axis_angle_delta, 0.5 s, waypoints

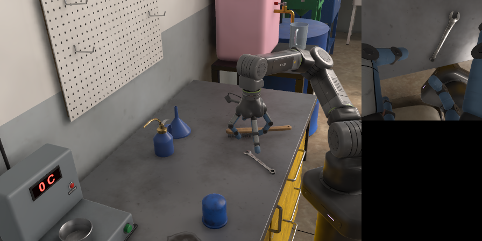R 303 -159 1011, 0 0 -100, -96 28 0, 51, tips 0 -39 142, 111 0 133, 0 28 133, -111 0 133. Camera 842 826 1694, -25 -84 -48, -94 32 -7

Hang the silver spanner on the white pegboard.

position: -4.1 -5.1 -7.4; rotation: -0.02 0.00 1.00 23.2; gripper: 3.1; thumb: 0.0 1.5 -0.9; index: 0.3 0.0 -0.3; middle: 0.0 -0.5 0.0; ring: -0.3 0.0 -0.3
